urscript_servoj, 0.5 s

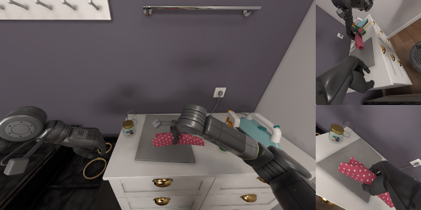R joints 76 25 -58 116 46 -106 65, 470 -58 365, 0 0 -100, 100 9 0, 25, tips 18 32 125, 21 72 126, 4 71 125, -13 68 122, -28 75 109. L joints 65 78 -42 128 103 -71 -25, 368 251 383, 16 6 -99, -35 94 0, 13, tips 14 -27 124, 15 -66 125, 6 -43 74, -10 -40 66, -22 -39 59. Torso joints 257. Base. Camera 121 5 744, 87 4 -49, 4 -100 0
servoj([1.3209, 0.4447, -1.0197, 2.0269, 0.8074, -1.8504, 1.1302]) # right
rq_move(188) # right
set_thumb([0.018, 0.032, 0.125]) # right
set_index([0.021, 0.072, 0.126]) # right
set_middle([0.004, 0.071, 0.125]) # right
set_ring([-0.013, 0.068, 0.122]) # right
set_little([-0.028, 0.075, 0.109]) # right
servoj([1.1362, 1.3647, -0.7404, 2.2271, 1.7958, -1.2375, -0.4356]) # left
rq_move(221) # left
set_thumb([0.014, -0.027, 0.124]) # left
set_index([0.015, -0.066, 0.125]) # left
set_middle([0.006, -0.043, 0.074]) # left
set_ring([-0.010, -0.040, 0.066]) # left
set_little([-0.022, -0.039, 0.059]) # left
set_torso([0.257])
set_base([0.000, 0.000, 0.0000])

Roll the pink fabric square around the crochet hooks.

servoj([1.3216, 0.4443, -1.0194, 2.0280, 0.8079, -1.8520, 1.1309]) # right
rq_move(192) # right
set_thumb([0.018, 0.033, 0.125]) # right
set_index([0.021, 0.072, 0.125]) # right
set_middle([0.004, 0.071, 0.126]) # right
set_ring([-0.013, 0.067, 0.122]) # right
set_little([-0.027, 0.076, 0.110]) # right
servoj([1.1359, 1.3664, -0.7400, 2.2282, 1.7969, -1.2367, -0.4356]) # left
rq_move(220) # left
set_index([0.015, -0.067, 0.125]) # left
set_middle([0.006, -0.044, 0.074]) # left
set_ring([-0.010, -0.040, 0.065]) # left
set_little([-0.021, -0.039, 0.059]) # left
set_base([-0.004, -0.001, 0.0011])
